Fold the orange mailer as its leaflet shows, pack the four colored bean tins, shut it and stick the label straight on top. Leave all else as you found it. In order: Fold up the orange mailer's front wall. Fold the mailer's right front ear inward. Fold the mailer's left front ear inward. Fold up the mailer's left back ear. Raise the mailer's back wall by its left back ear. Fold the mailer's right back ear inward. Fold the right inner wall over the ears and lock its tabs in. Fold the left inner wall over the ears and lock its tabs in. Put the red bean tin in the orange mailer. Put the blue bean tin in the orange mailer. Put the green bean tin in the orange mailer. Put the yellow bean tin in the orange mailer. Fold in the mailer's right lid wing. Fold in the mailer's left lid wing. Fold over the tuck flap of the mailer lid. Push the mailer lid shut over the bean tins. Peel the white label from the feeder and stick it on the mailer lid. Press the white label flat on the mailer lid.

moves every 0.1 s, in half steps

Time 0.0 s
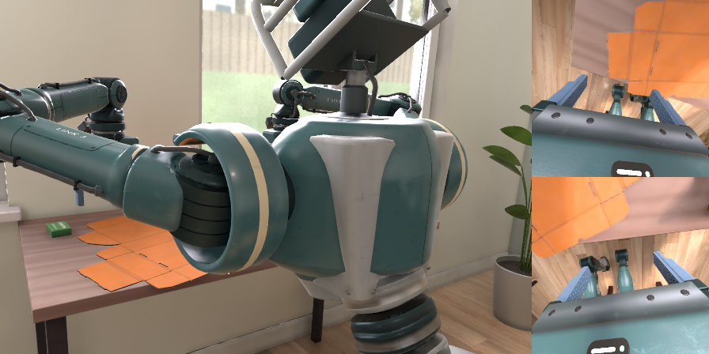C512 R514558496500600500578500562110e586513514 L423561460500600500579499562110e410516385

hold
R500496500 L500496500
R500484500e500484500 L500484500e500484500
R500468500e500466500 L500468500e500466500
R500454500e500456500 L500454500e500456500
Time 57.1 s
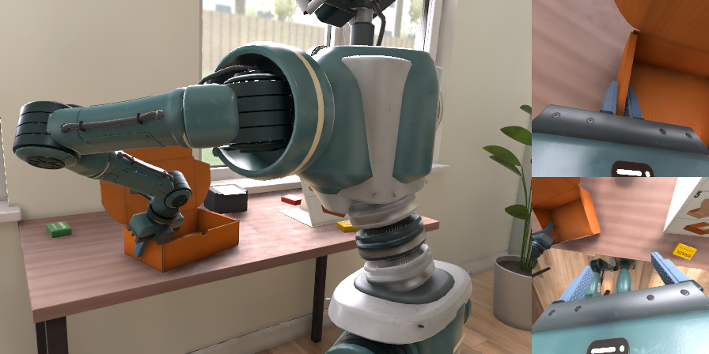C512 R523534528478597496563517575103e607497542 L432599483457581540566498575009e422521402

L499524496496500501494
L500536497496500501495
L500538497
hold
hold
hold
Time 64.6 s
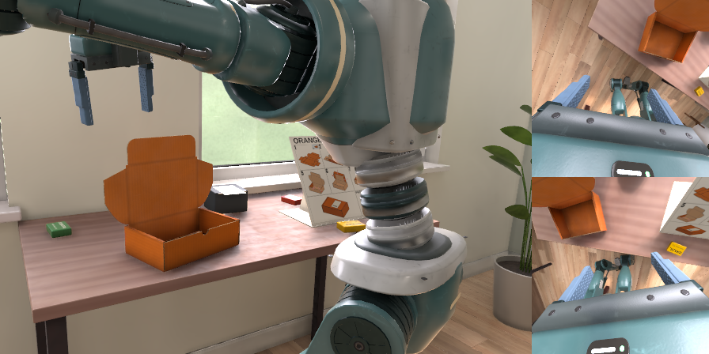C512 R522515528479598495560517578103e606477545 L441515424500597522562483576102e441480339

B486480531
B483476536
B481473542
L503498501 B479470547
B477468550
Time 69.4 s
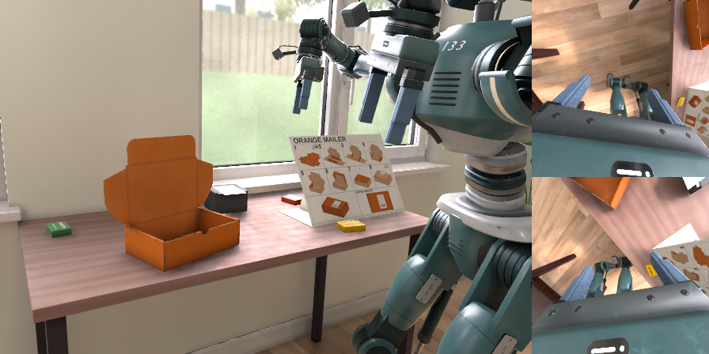C512 R524515531487598483493517598100e573478601 L540515399484597516491483598102e601480339

R483516529502552501500
R479520537504562502500
R480522539504564500500
R480522539504566500500
R480522539505566503500
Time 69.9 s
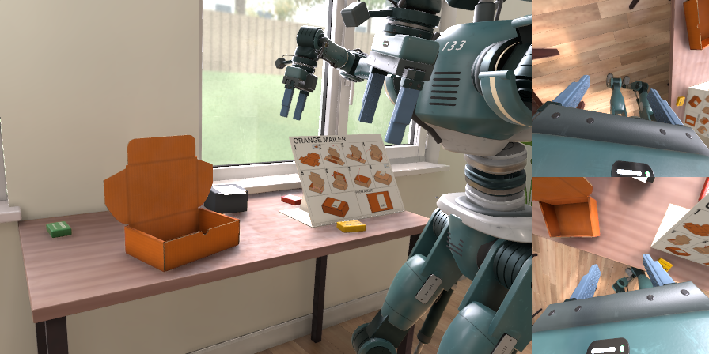C512 R519521542479598497553513584076e574480602 L540515399484597516491483598102e601480339

R482524540504566502500
R483526543504568500500
R481526542504566500500e493494496
R482526540504564502500
R483526543502566501500
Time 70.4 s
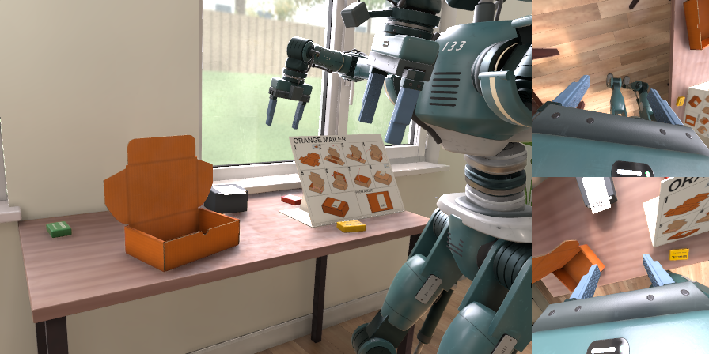C512 R514528553482597514592511537076e573480602 L540515399484597516491483598102e601480339

R486528546503566499500
R483530547503568499500
R484532546500566500500
R483532547500566500500
R483534552500566500500
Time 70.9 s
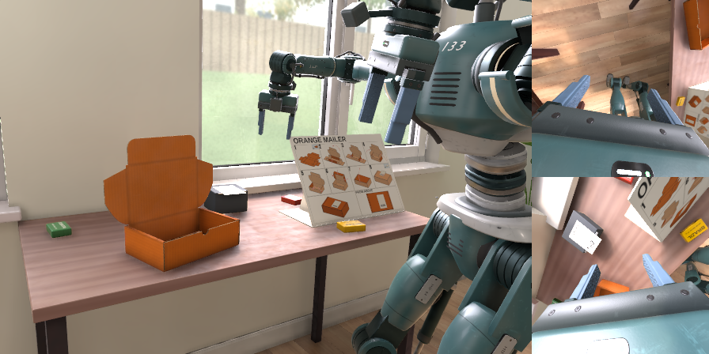C512 R509537567496597522596510474076e571482601 L540514399484597516491483598102e601480339

R483536552500564500500e489496495
R483538556500566500500e491496496
R485536557500566500500
R487540561498564499500
R488542563497564501500
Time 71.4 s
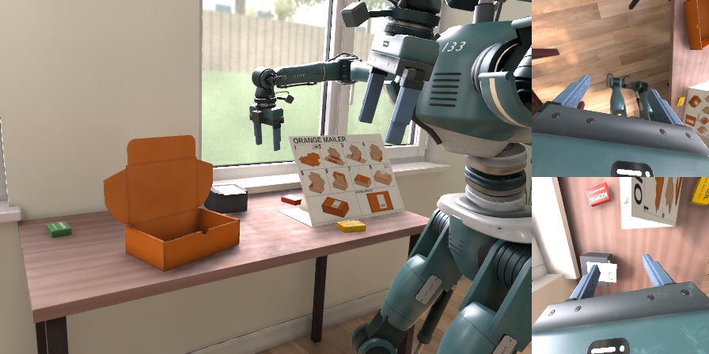C512 R505548583510598519562509422076e568483600 L540515399484597516491483598102e601481339

R492546565497566501500
R498548566497566501500
R505552570497566501500
R513556572496566500500
R524558572495564502500
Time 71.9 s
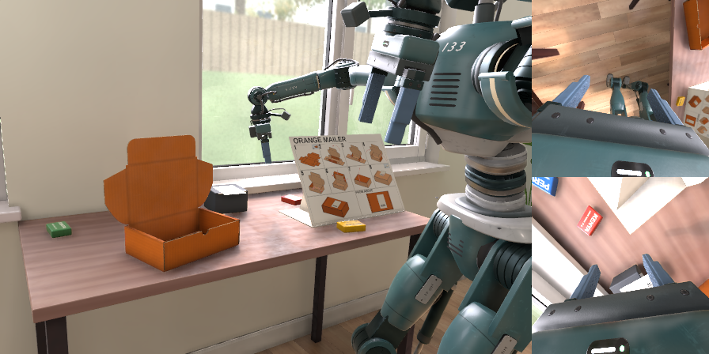C512 R506561600519598508509507401076e568487600 L540515399484597516491483598102e601480339

R533560572495564502500
R545562572495564502500
R553564569496562500500
R559566565496560500500
R561562562495556502500
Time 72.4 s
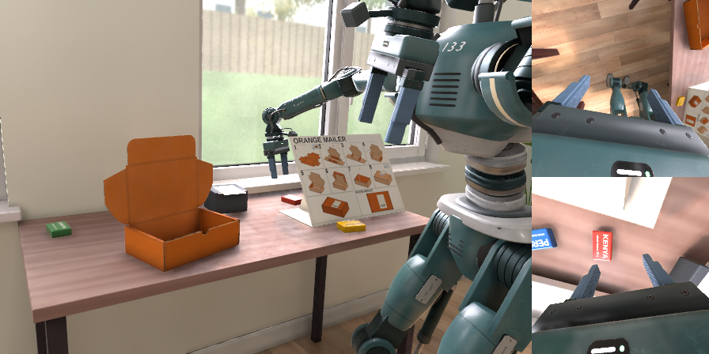C512 R521580621518598490445501417076e573492602 L540515399484597516491483598102e601480339

R553550551497544501500
R538534537497530501500
R520518519499516502500
R504504504500504500500
hold
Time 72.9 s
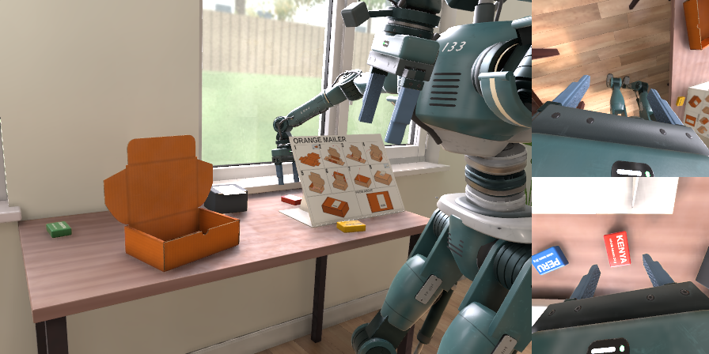C512 R527587628515598485430500429076e575495603 L540515399484597516491483598102e601480339

hold
hold
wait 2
R503500499
R505500498
R504500500
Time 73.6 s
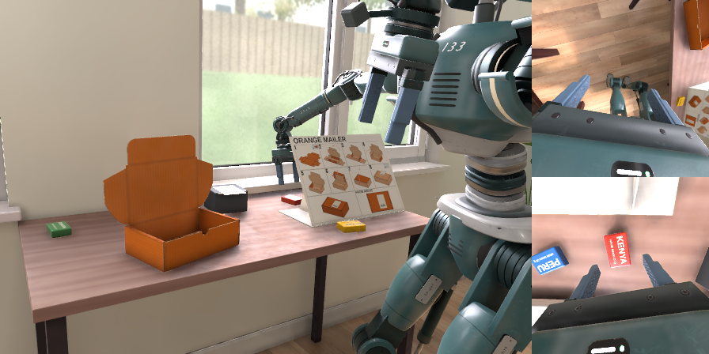C512 R528587628515598485430500429076e576494603 L540515399484597516491483598102e601480339

hold
hold
R505514498500504500500
R513530497500506500500
R514540494500508500500
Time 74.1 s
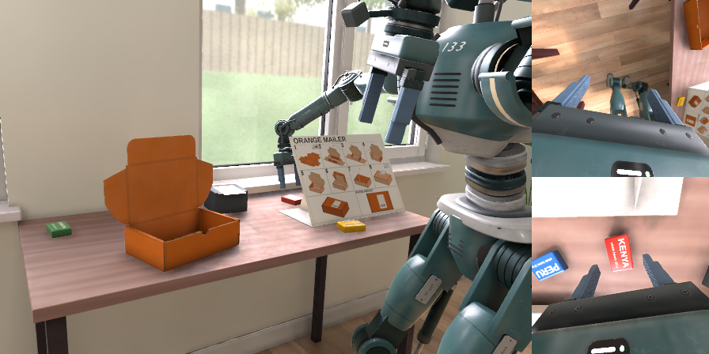C512 R529590627514598485428500430076e576495603 L540515399484597516491483598102e601480339

R514542494500508500500
R512544495
R510544494
R505536494
R504528496
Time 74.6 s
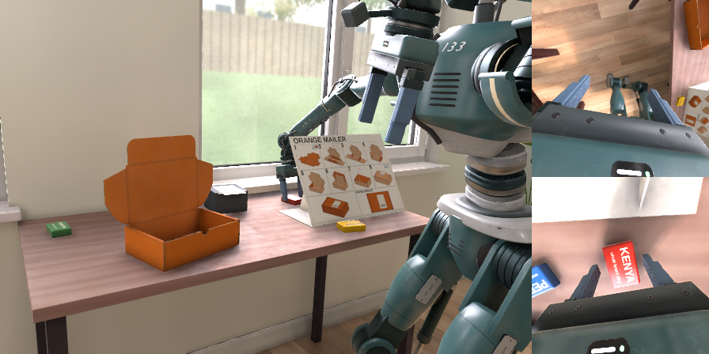C512 R532601626514598484426500433076e572499602 L540515399484597516491483598102e601480339

R502516496
hold
hold
R499500502500500500466
hold
R500500500
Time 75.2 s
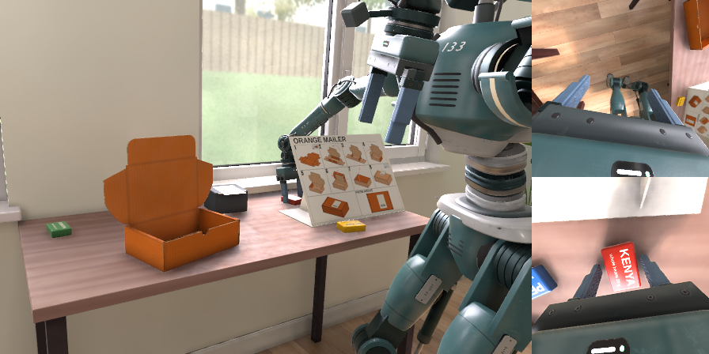C512 R533603625514598484426500433064e571500601 L540515399484597516491483598102e601480339

hold
hold
hold
hold
hold
R496468504
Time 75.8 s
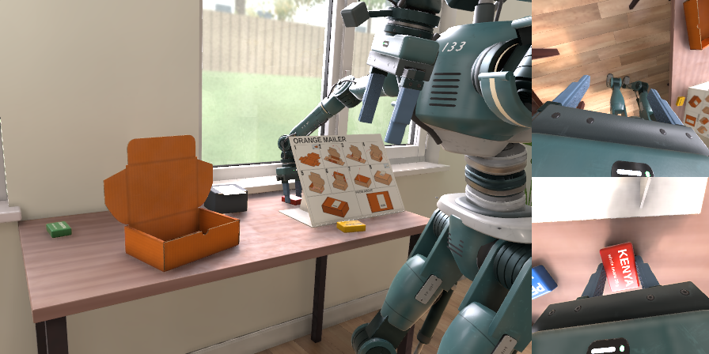C512 R533603625514598484426500433050e571500601 L540515399484598516491483598102e601480339

R487438507502498501500
R468424493504484502500
R445424475504466500500
R430430456506456501500
R427440436505452503500
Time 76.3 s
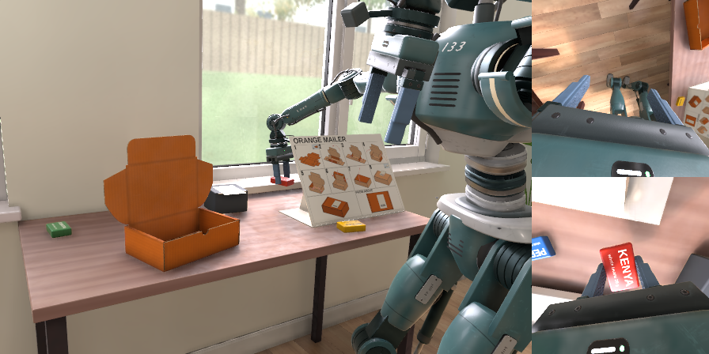C512 R519583619515599492446502416050e575494603 L540515399484598516491483598102e601480339

R433452419504454502500e473482491
R443458409504456502500e471482490
R454466401503458504500e475486492
R463470394500460504500e477490493
R473474388500462504500e478492491
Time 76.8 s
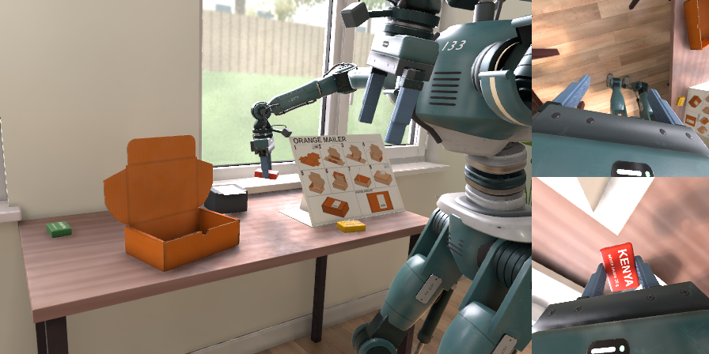C512 R506573592514599501484503401050e568490600 L540515399484598516491483598102e601480339

R481476385500464504500e475490487
R487478384498464504500
R489480383498462504500
R487484384498462504500
R482488384496462504500
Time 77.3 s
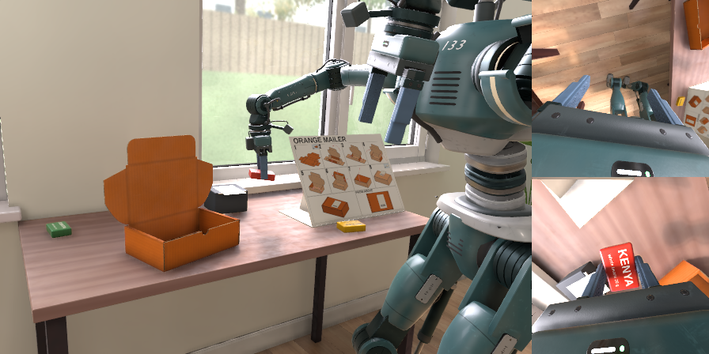C512 R502567560509600504521503402050e559487595 L540515399484598516491483598102e601480339

R475494385496462504500e439488456
R464500388495462506500
R448508393495462506500
R437516399495462506500
R426522407495464506500
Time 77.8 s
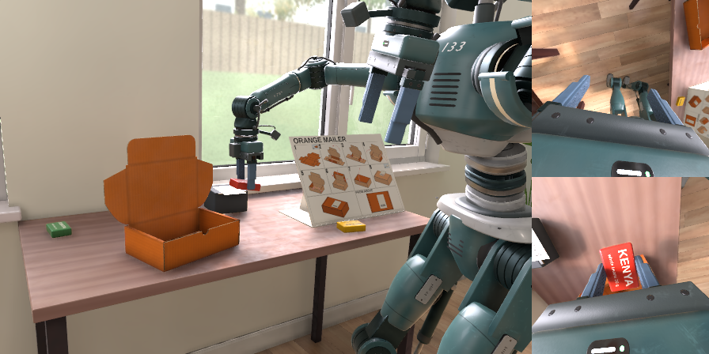C512 R490569533503600502551500414050e540487579 L540514399484598516491483598102e601480339

R420526415495468506500
R413530418495470506500
R414530426495472506500
R429524444497478505500
R447518462498484504500
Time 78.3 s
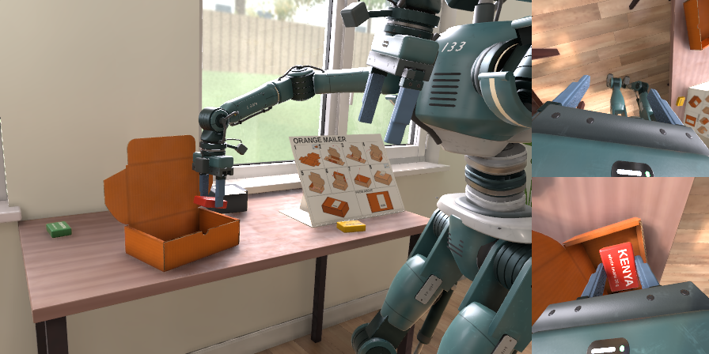C512 R469577511499600498573500432050e526496555 L540515399484598515491483598102e601480339

R471508481498492504500
hold
hold
hold
hold
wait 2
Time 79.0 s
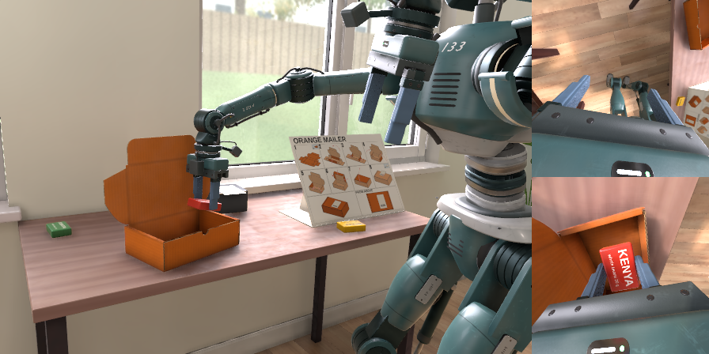C512 R465578509497600497575500434050e525498551 L540515399484597516491483598102e601480339

R499500502
R498500504
hold
hold
hold
R500516500
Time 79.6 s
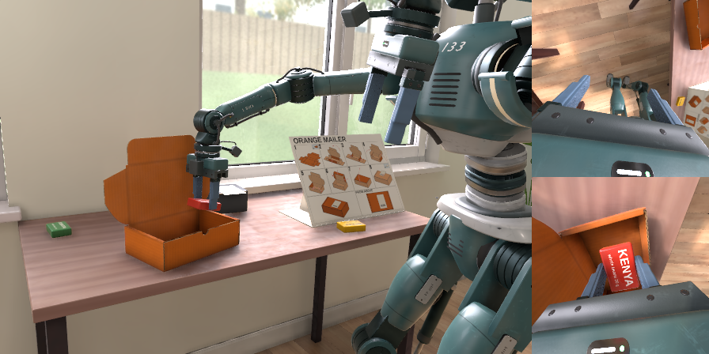C512 R465578509497600497575500434050e525498551 L540515399484597516491483598102e601481339

R500534500
R500546500
R500550500
R500556500
R500554500
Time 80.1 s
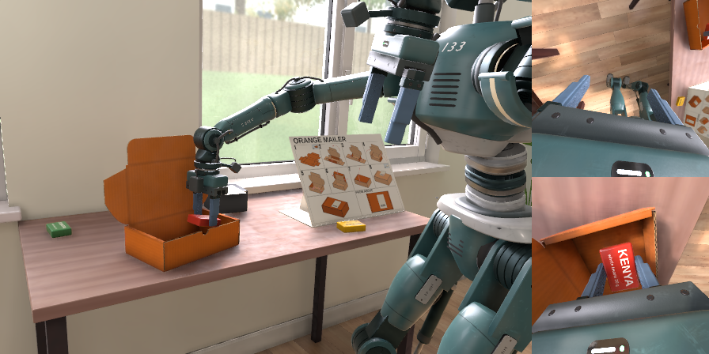C512 R465591509498600497575500434050e525505547 L540515399484597516491483598102e601480339

R500546500
R498534499500500500490
R500526500
R500520500
R500514500
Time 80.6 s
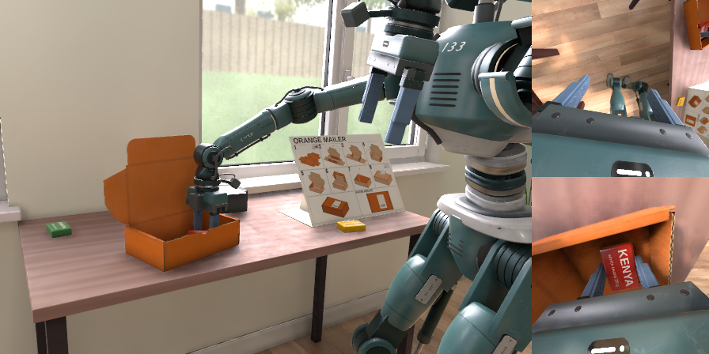C512 R465600510498600497575500434050e526511542 L540515399484597516491483598102e601480339

R500510500
R500508500
R500510500500500500510
R500510500499500502509
hold
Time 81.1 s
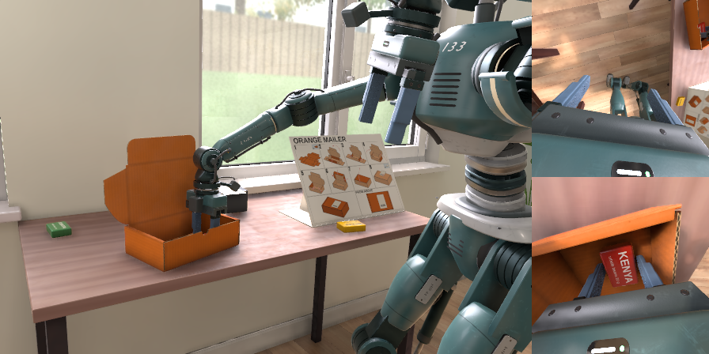C512 R465602509498600497575500434060e526513541 L540515399484597516491483598102e601481339

R500500500
hold
hold
hold
hold
hold
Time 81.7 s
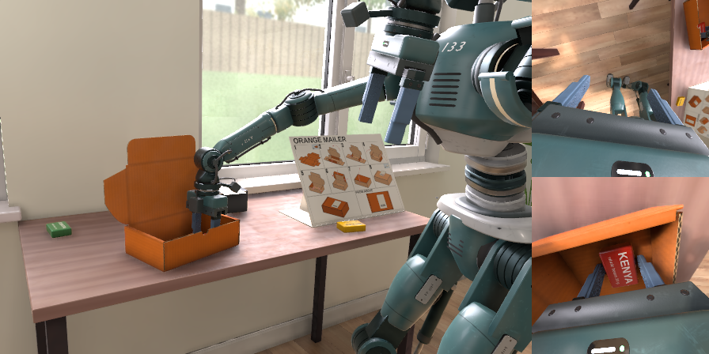C512 R465602509497600497575500434059e526513542 L540515399484597516491483598102e601480339

R500470500
R500438500
R500412500e493438532
R504396502501502498540
R519394512501512498540
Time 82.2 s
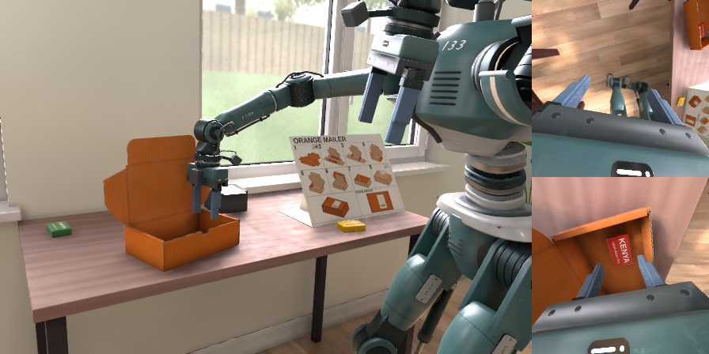C512 R466581510497600498574500433065e525500549 L540515399484597516491483598102e601480339

R537402525501522498540
R549410540501534498533
R554418552500542496500
R552418562501544494500
R546420565501544494500
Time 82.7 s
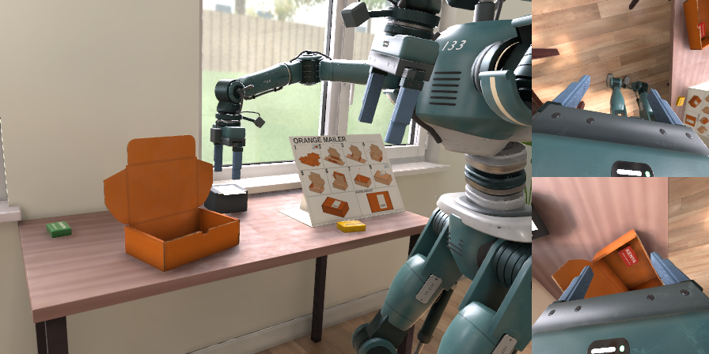C512 R479557523499600499546500411102e533484570 L540515399484597516491483598102e601480339

R543420571499544493500
R541422574500540491500
R538424575502538492500
R538424575502536492500
R535424578501536489500e546474537
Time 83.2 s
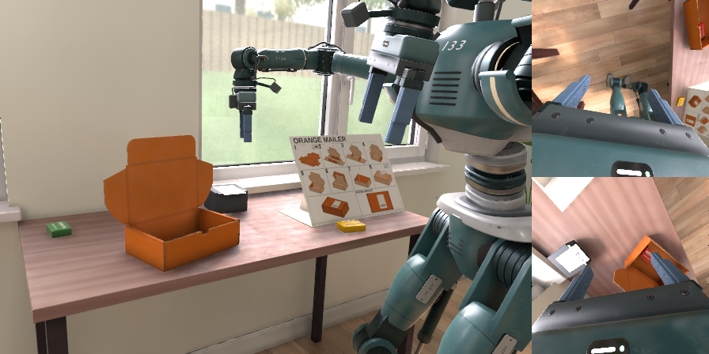C512 R490535543505600499511498401102e547477586 L540515399484597516491483598102e601480339

R532426579501534489500
R523440565502528492500
R514458547504520493500
R506480523503510495500
R501494507501504498500
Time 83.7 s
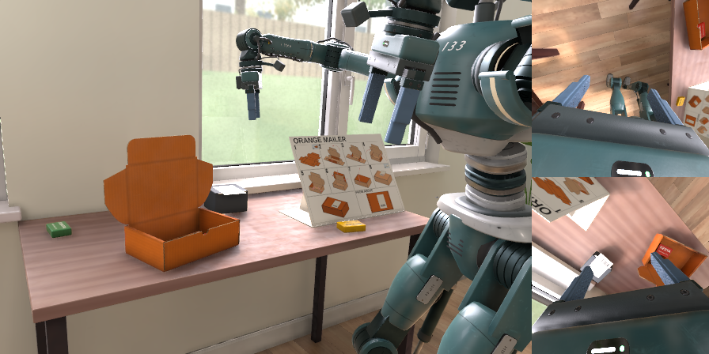C512 R494523556511599499492500400102e555473591 L540515399484597516491483598102e601480339

hold
hold
B497498498
B488492492
B475484485
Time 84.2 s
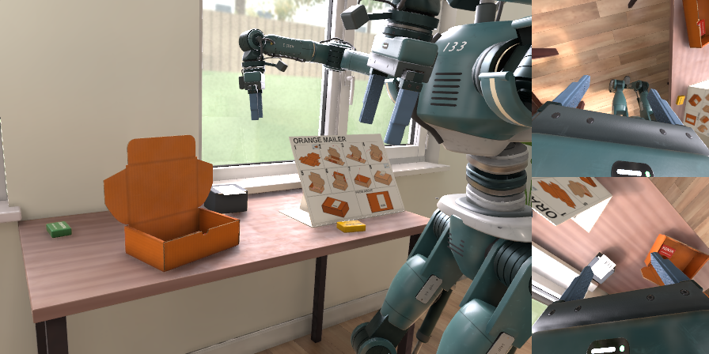C512 R498523560511599499490500401102e558473593 L542515402485597516492483598102e602480341

B464477478
B458473474
B458472474
B462475477
B471481482
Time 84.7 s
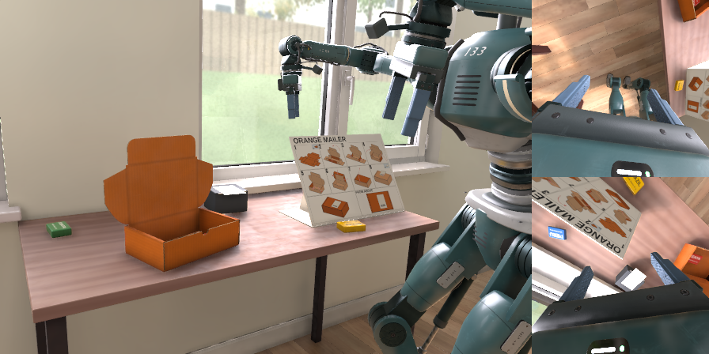C512 R528523587510599498481500402102e589473614 L557514426486598517501483599102e610480358

B483489489
hold
hold
hold
hold
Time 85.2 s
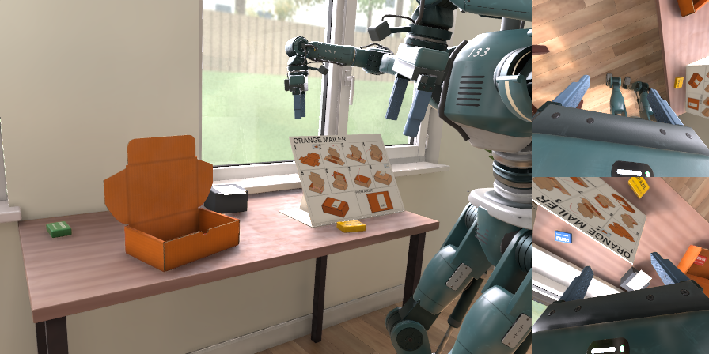C512 R531523590510599498480500402102e596473617 L558515428486597517502483598102e612480362

hold
hold
hold
R508506526500504500500
R516514557501508503500
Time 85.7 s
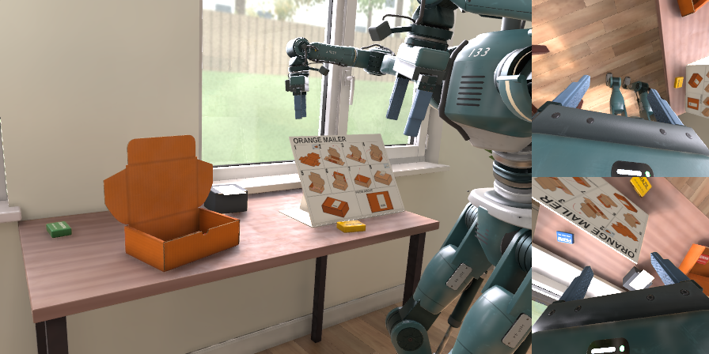C512 R532524592510599498478500402102e597474618 L558515428486597517502483598102e612480362

R523524583501512503500
R527530597501514503500
R530538600501516503500
R533546597501516503500
R537558588499514502500
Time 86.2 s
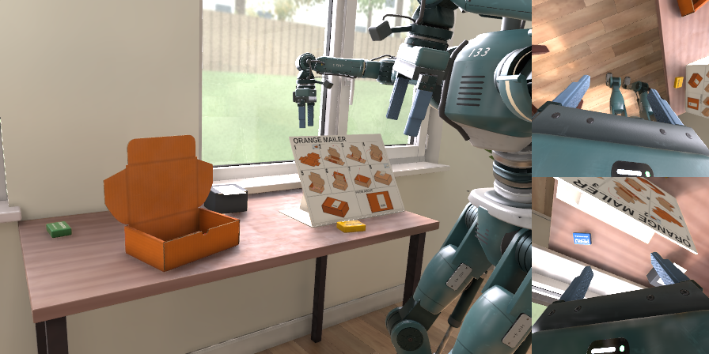C512 R539533617507600497465500406102e610481625 L558515428486597517502483598102e612480362

R537570579500514500500
R537576569500512500500
R540582561500512500500
R542588555500512500500
R540588553500512500500
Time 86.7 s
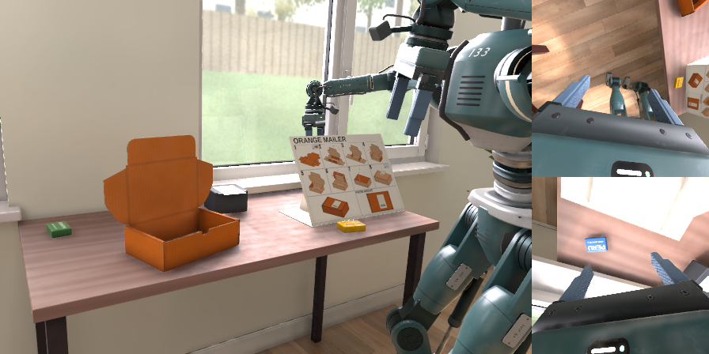C512 R550555636507600496454499411102e620488628 L558515428486597517502483598102e612480362

R539590550501512498500
R538592548501512498500
R537592550498512499500
R536586547498512499500
R531570539501510498500
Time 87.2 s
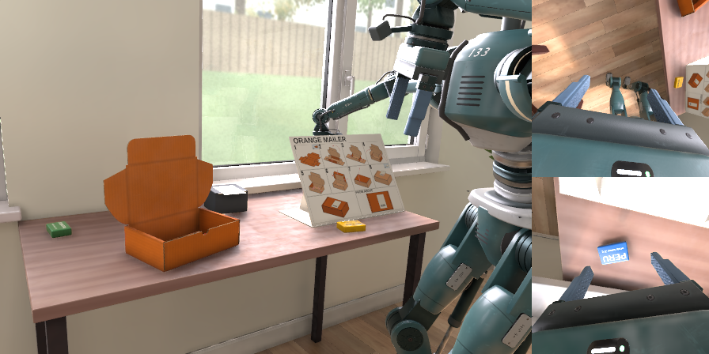C512 R562582651508599494443500418102e619492627 L558515428486597517502483598102e612480362

R521550529501508498500
R510526514
R502508505
R500500500
hold
hold
